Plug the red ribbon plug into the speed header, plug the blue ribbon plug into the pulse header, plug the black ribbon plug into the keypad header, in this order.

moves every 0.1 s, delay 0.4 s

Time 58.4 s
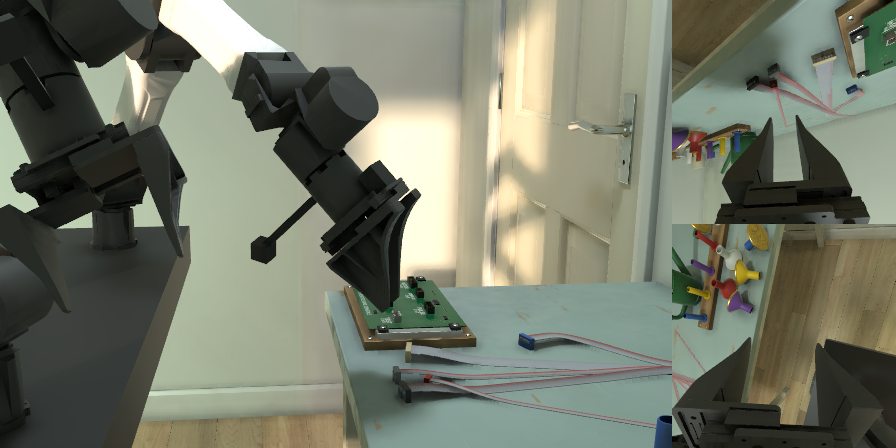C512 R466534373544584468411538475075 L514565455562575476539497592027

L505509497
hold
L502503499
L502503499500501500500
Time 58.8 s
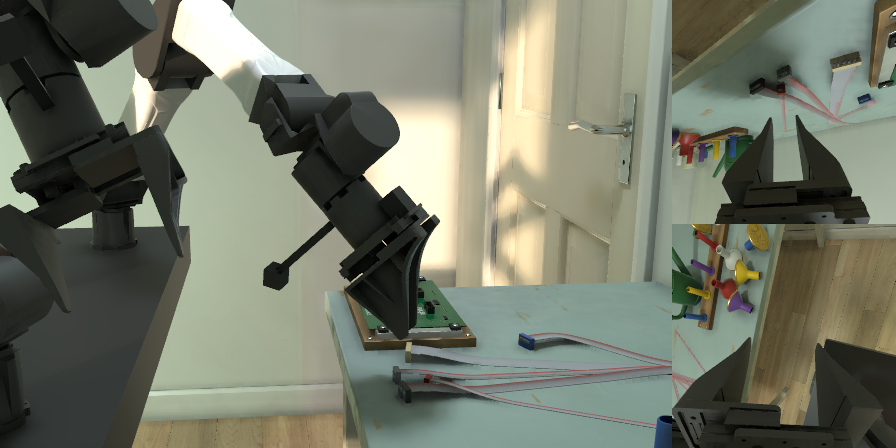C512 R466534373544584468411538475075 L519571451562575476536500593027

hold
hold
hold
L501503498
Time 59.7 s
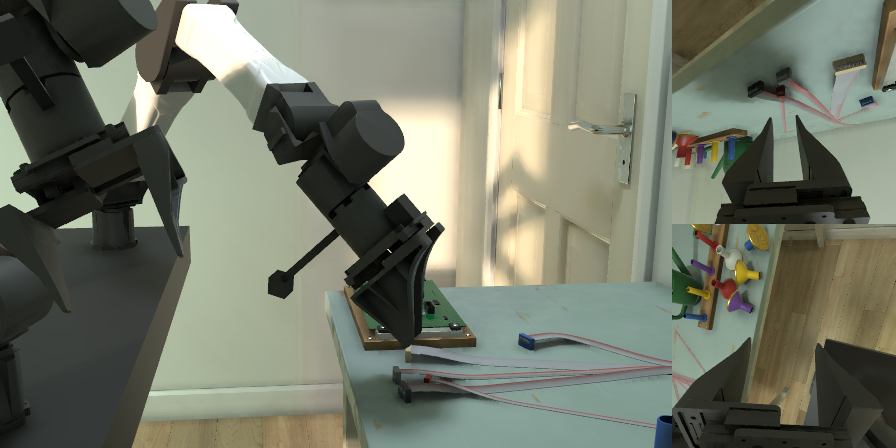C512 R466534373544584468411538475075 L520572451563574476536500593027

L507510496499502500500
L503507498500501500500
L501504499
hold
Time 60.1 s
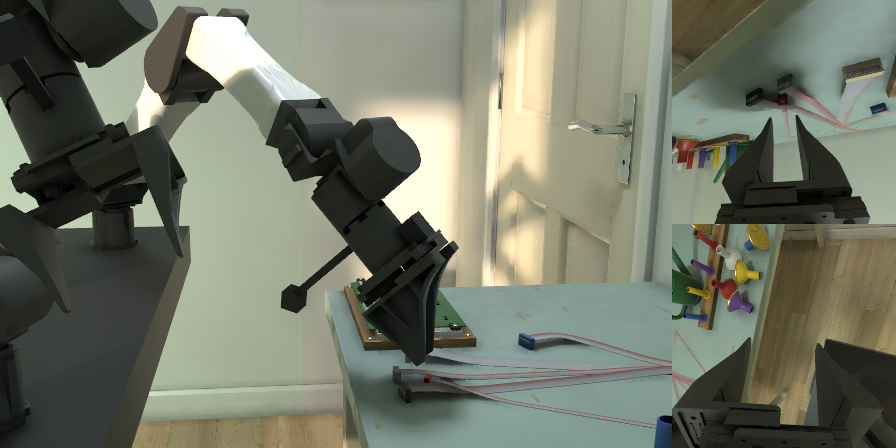C512 R466534373544584468411538475075 L523577449560575472540502592027

hold
L501503498499503500500
L501505497499504500500
L501507498
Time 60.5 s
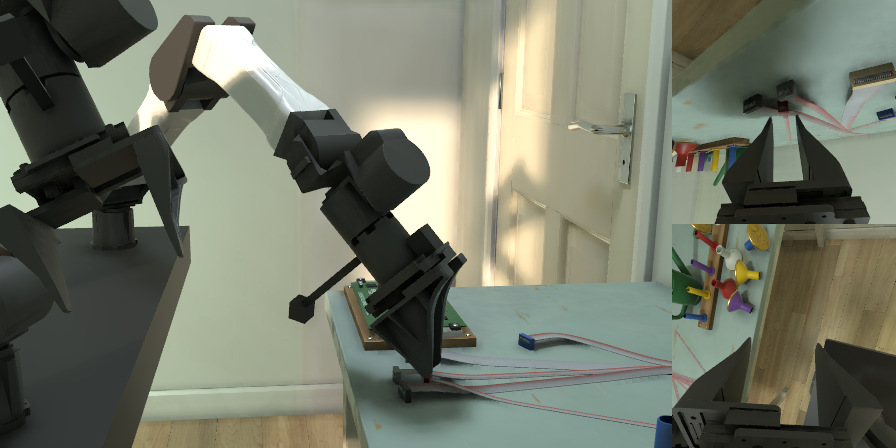C512 R466534373544584468411538475075 L524579448560575471540503591027

L501508499
L500507500500501500500
L500505500500501500500
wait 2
L501503498500502500500
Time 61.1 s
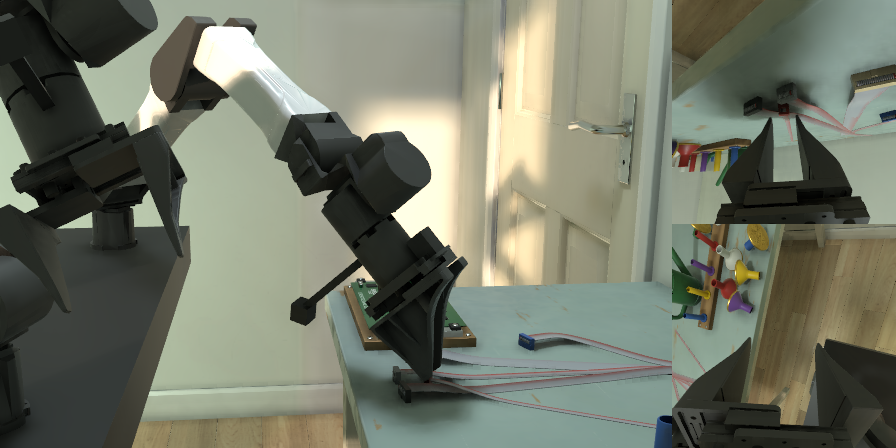C512 R466534373544584468411538475075 L524581448559575469542504591027

L502503498500503500500
L502503497
hold
hold
hold
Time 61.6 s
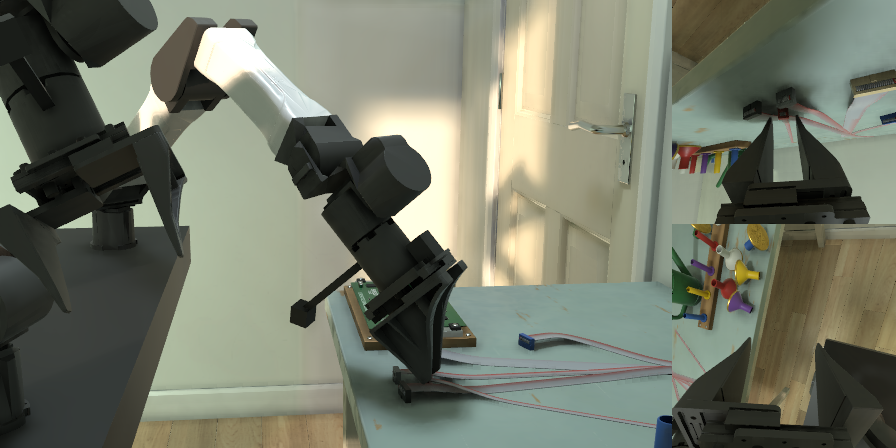C512 R466534373544584468411538475075 L524581449559575470542504591027

hold
L501502499500501500473
hold
hold
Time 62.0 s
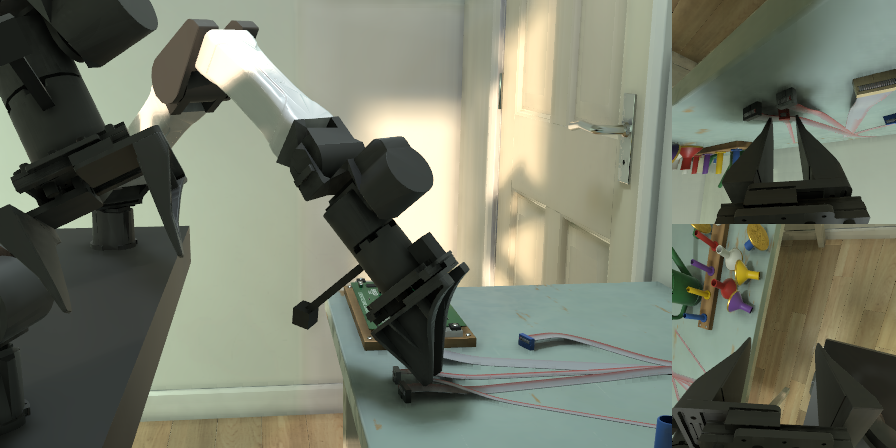C512 R466534373544584468411538475075 L525581448558575469544504590027

hold
hold
hold
L498498503501501501500
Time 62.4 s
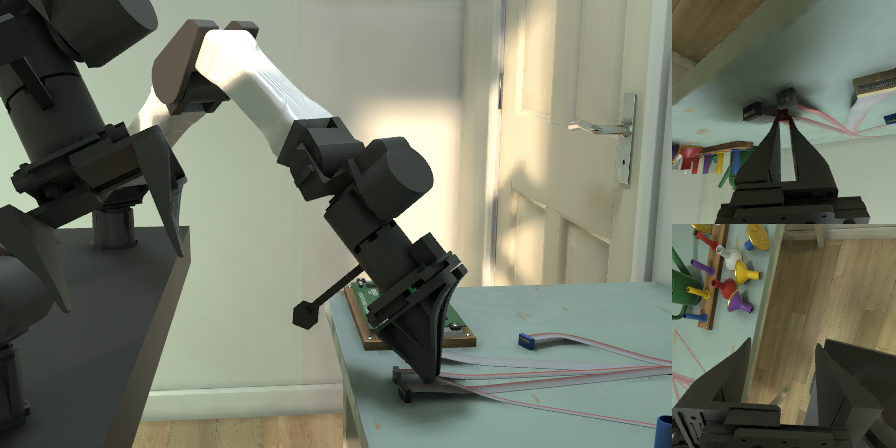C512 R466534373544584468411538475075 L525581448558575469544504590011

L495495507502501503500
L493489510504500504500
L492481512504498504500
L496468509502495502500
L500458509499490499500
L506456521496485495500
L510461538494481493500
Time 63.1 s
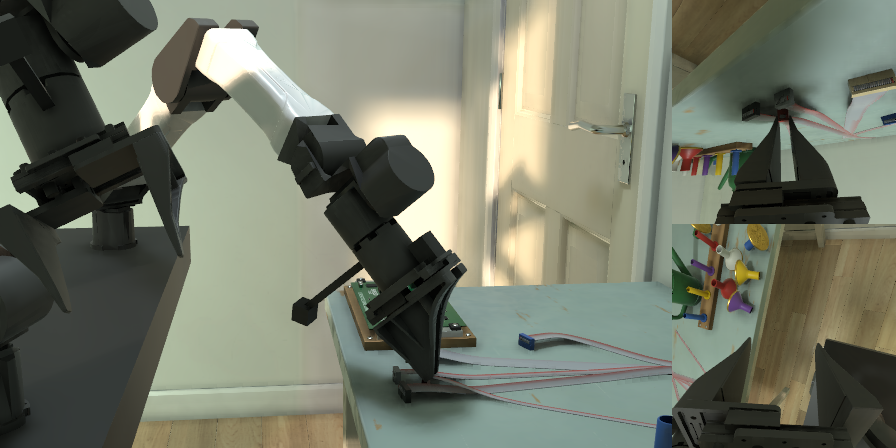C512 R466534373544584468411538475075 L524580449557576470544503590011

L509474555495479493500
L509484565496479494500
L505489568497479495500
L500492570497480496500
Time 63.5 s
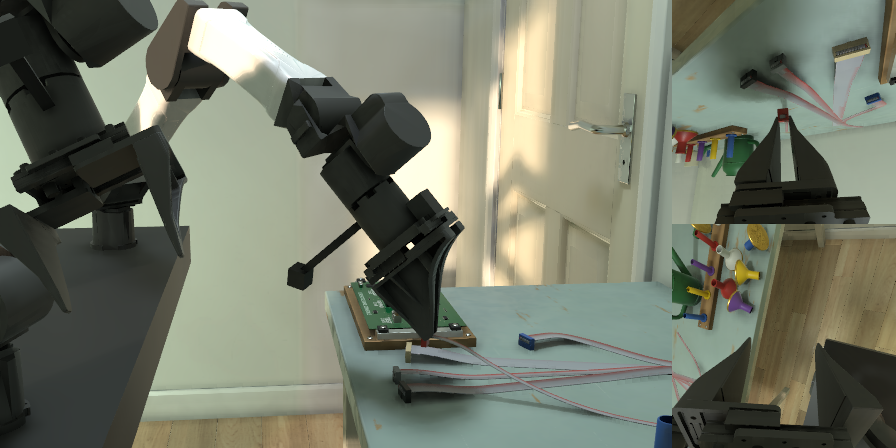C512 R466534373544584468411538475075 L524569452560575472538504593011

L497494571498480496500
L495496573498481497500
L495497571499482497500
L495498568499484497500
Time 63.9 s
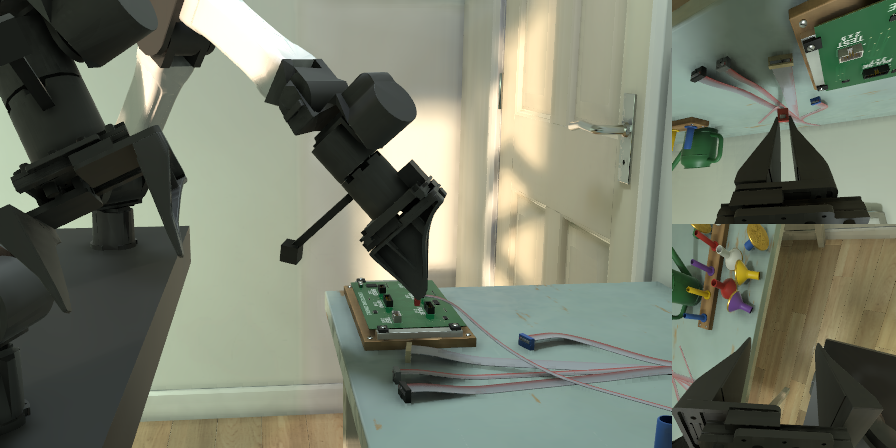C512 R466534373544584468411538475075 L524565472566573484519504598011

L495498561
L495499553499495497500
L498499543
L500501534499501497500
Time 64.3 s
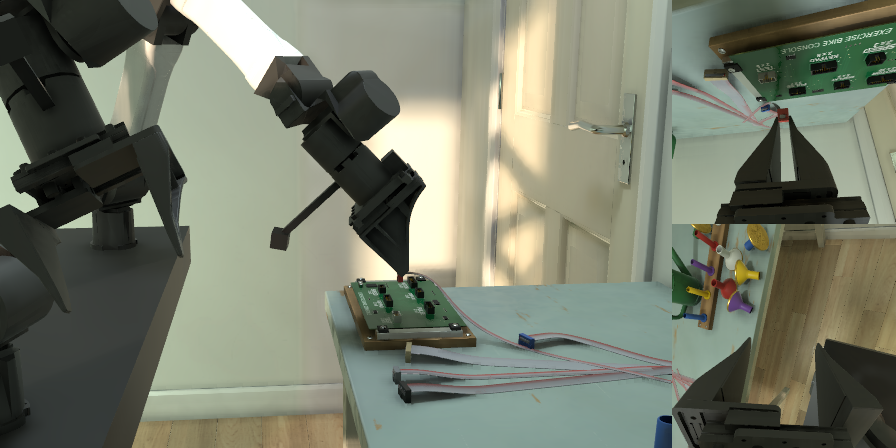C512 R466534373544584468411538475075 L520565495568574497501504600011

L501506523499501498500
L500512515500501499500
L499513508500501500500
L498511503500501501500
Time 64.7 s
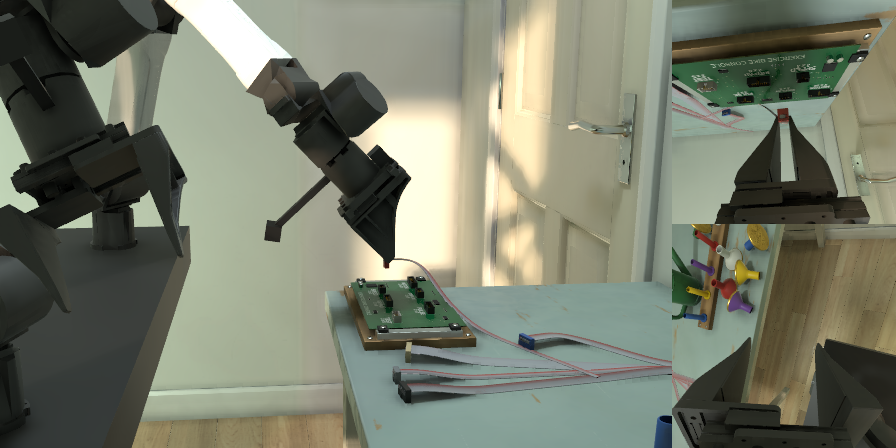C512 R466534373544584468411538475075 L517567513568573503492503600011

L498508500
L499504499500501500500
hold
hold
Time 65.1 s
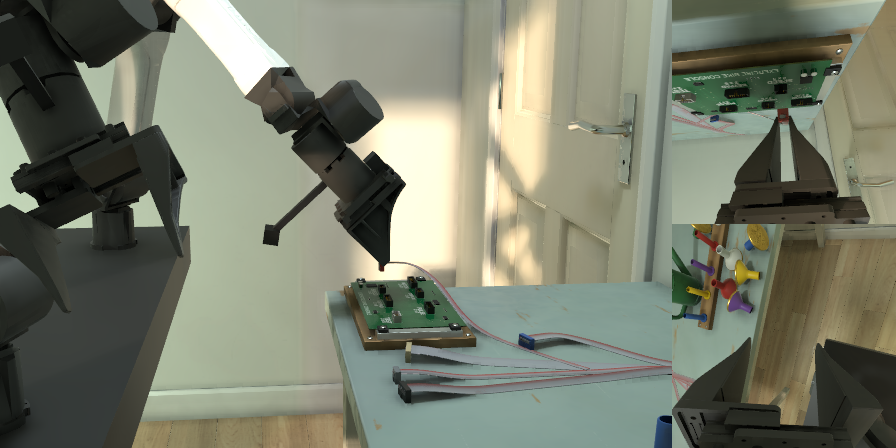C512 R466534373544584468411538475075 L516570519567574504491503600011

hold
hold
hold
L505502498500498498500
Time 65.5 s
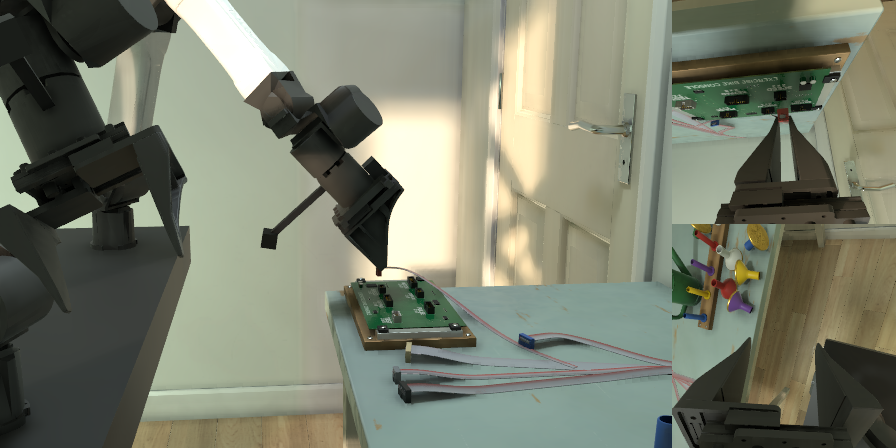C512 R466534373544584468411538475075 L515571519567574504491502600011

L507504498500497496500
L507506498
L506506498
L504506498
L503506499500498499500
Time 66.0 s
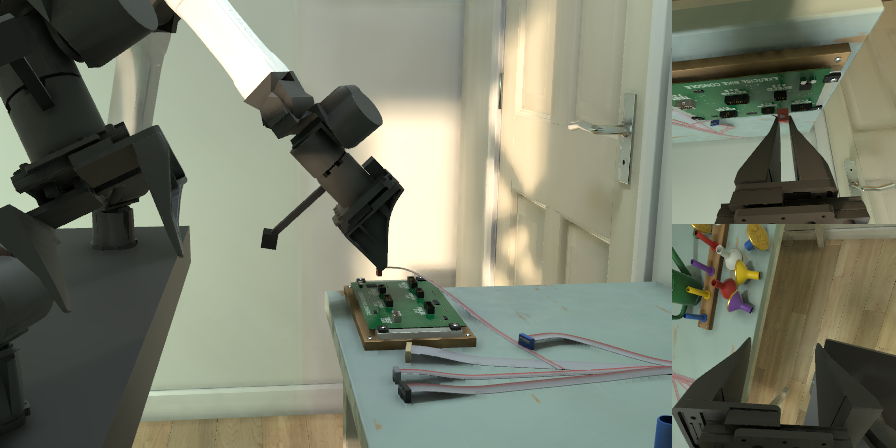C512 R466534373544584468411538475075 L515571519567574504492502600011

L502505500
L500505501500499500500
L498505501500499501500
L496507501
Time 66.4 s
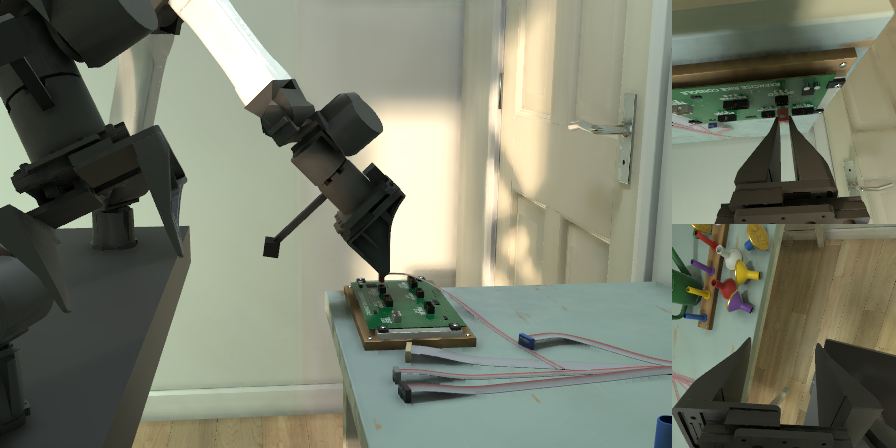C512 R466534373544584468411538475075 L516574518568573505490502599011

L495507501500499502500
hold
hold
L492507503501501505500
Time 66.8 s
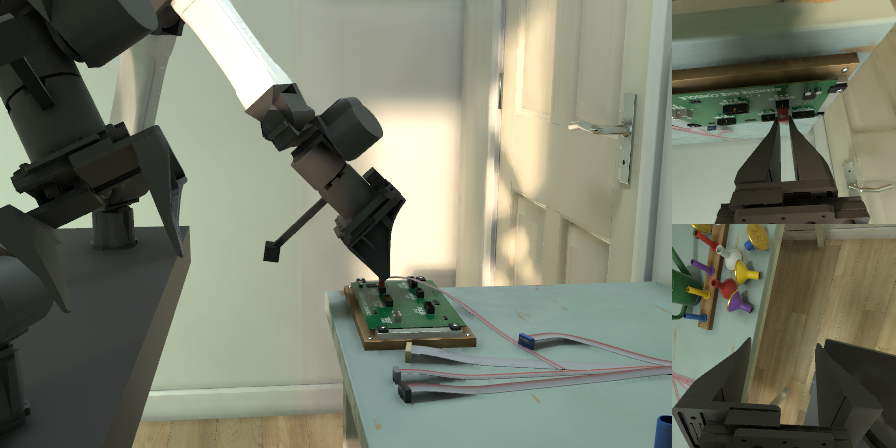C512 R466534373544584468411538475075 L516575518568573506490502599011

L489510505502503508500
L485514505503503509500
L481518503503504511500
L475523504503504513500
L470527506504503516500
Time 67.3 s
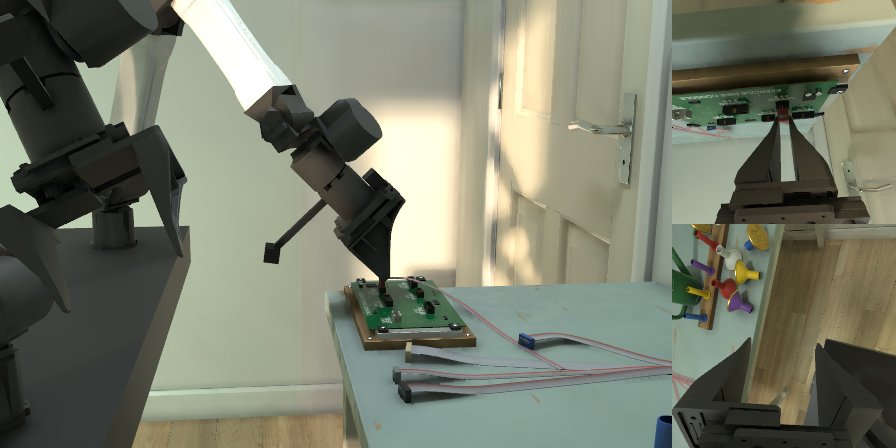C512 R466534373544584468411538475075 L516575519568573506489502599011

L464531508505503519500
L459535509505503521500
L457535510
L461530509
L475520505502502513500
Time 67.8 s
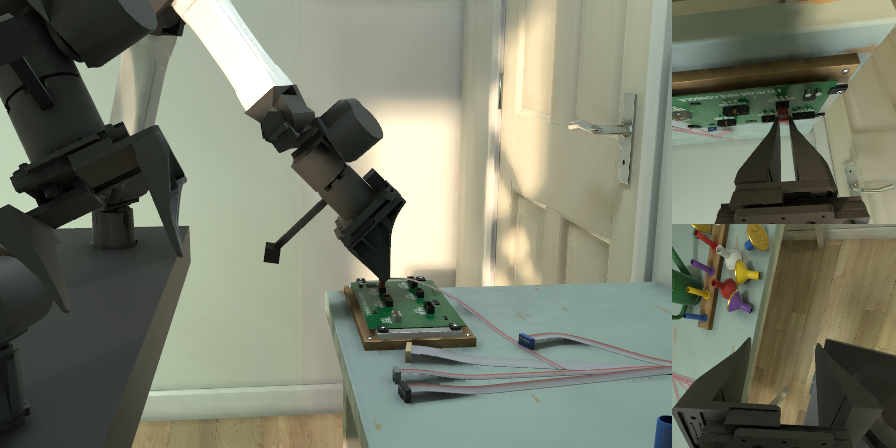C512 R466534373544584468411538475075 L516576519567574505491501600011

L489511502500501507500
L490510501500501506500
L489513502
L488515502501501507500
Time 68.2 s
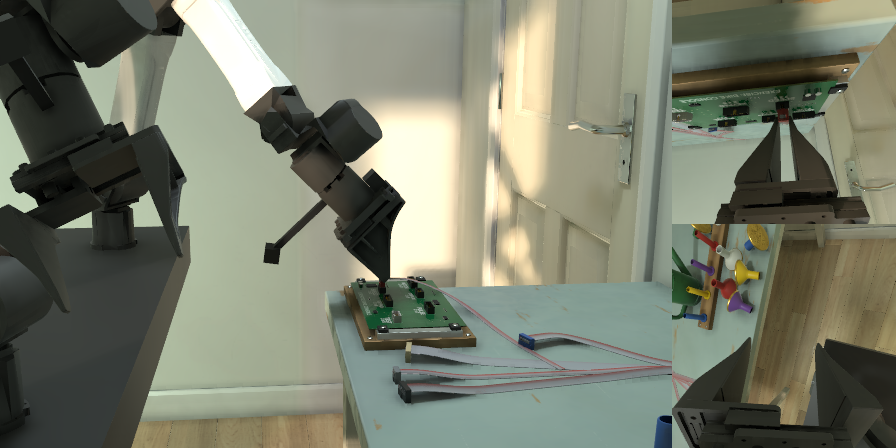C512 R466534373544584468411538475075 L515577519567574506491500600011

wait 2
L488508503501501506500
L488503504502500506500
L484506505502501507500
L480513506503501510500
L472522508504501514500
L463531510505502518500
L454538512506502523500
L446543515507502526500
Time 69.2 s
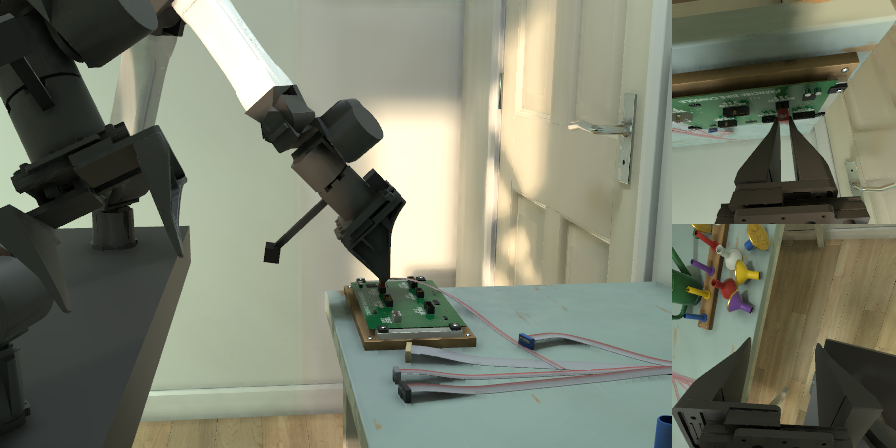C512 R466534373544584468411538475075 L516575519568573506491500600011

L445543515507502527500
L448537515506502525500
L501499500500500500500
hold
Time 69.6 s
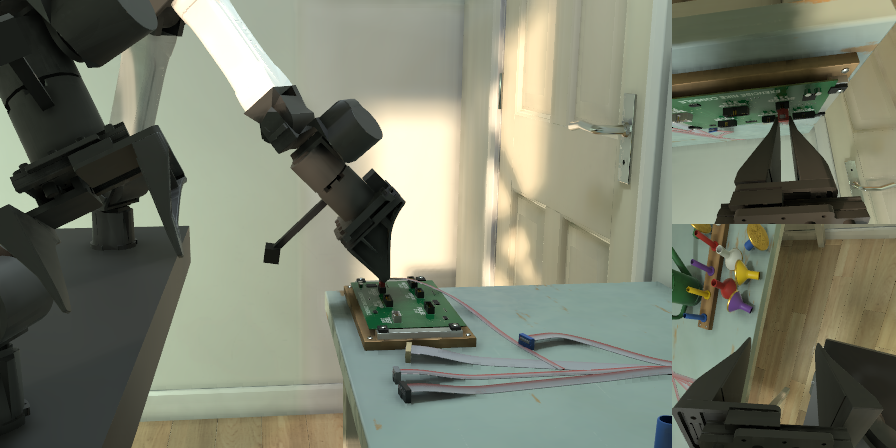C512 R466534373544584468411538475075 L515577519567574506491499600011

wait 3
L501495499500500499500
L505487498500500497500
L505486499
hold
L505489500
hold
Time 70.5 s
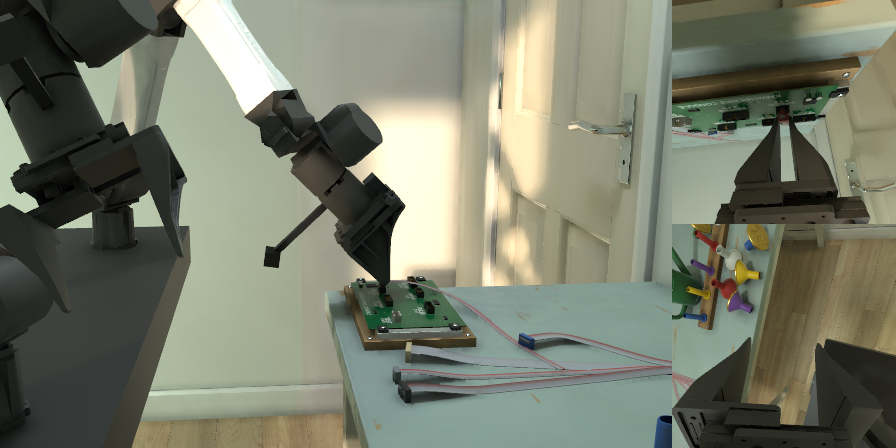C512 R466534373544584468411538475075 L516576518568573506491500600011

hold
hold
L500500500498499502500
L497502500497499504500
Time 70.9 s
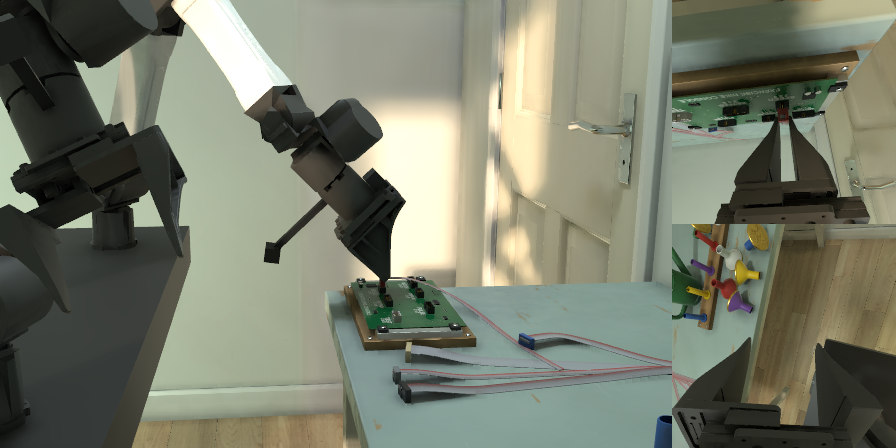C512 R466534373544584468411538475075 L517574518569572506491500600011

L497498499496499504500
L497493499497499503500
L498490499498499501500
L498490499499499499500
L500496499499499498500
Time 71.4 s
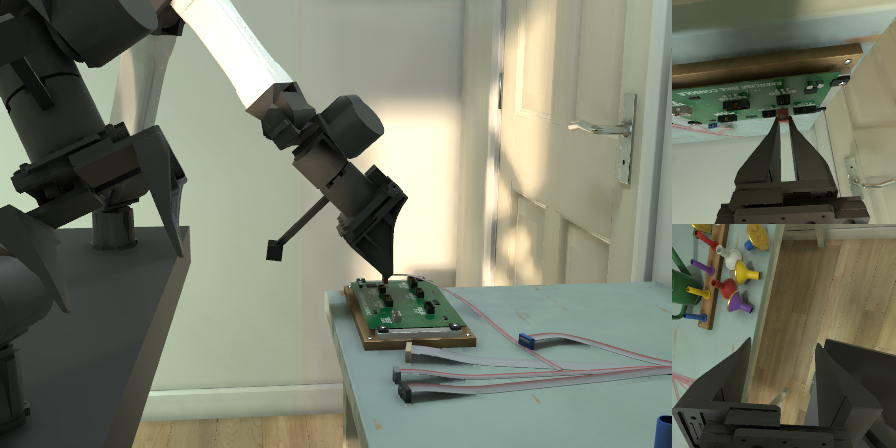C512 R466534373544584468411538475075 L517574518569572506490501600011

L502501499
L502504499
L503503499
hold
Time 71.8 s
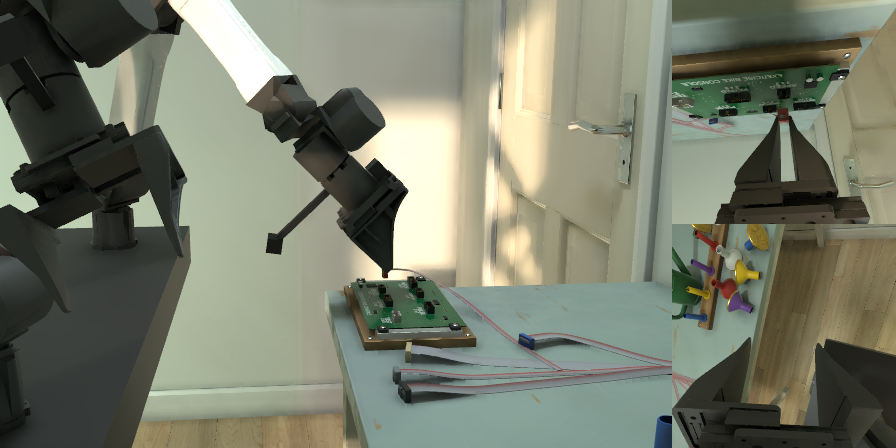C512 R466534373544584468411538475075 L517571518569572505490503599011

hold
hold
L501503501501499498500
L500505501502500498500
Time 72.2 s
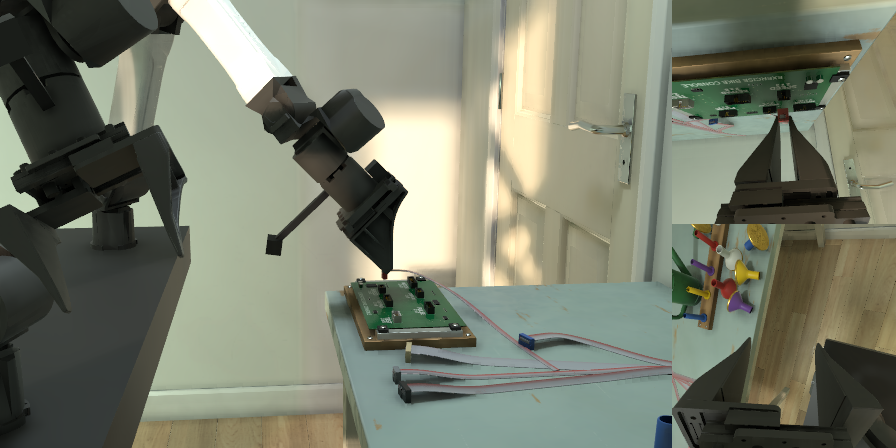C512 R466534373544584468411538475075 L517572518569573505490503599011

L500507501
L501506500
L501505501501500499500
L500505502
L499505502502501500500
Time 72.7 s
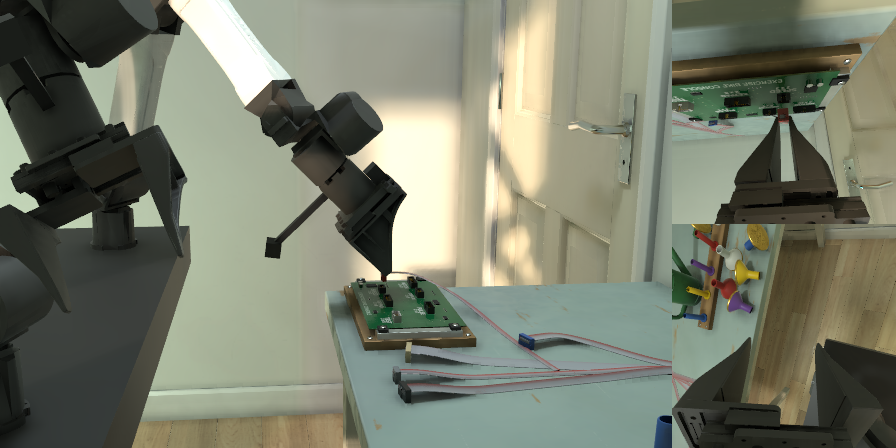C512 R466534373544584468411538475075 L516573518569572505490502599011

L497506502502501501500
hold
hold
L496503504502500503500
